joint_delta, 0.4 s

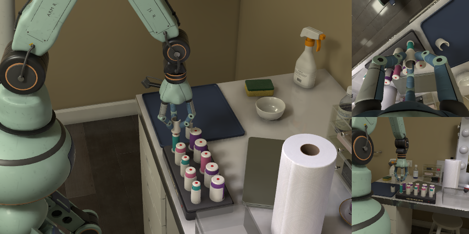R joints 7 18 125 2 29 -36, 367 -47 141, 0 0 -100, 89 45 0, 21, tips 0 -18 146, 16 10 146, -17 10 146. Torso joints 271. Base. Camera 88 -1325 1101, 17 79 -58, 98 -22 0

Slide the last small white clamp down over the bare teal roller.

R500550504505445496485t500511495i486492493m514492493 B500500500
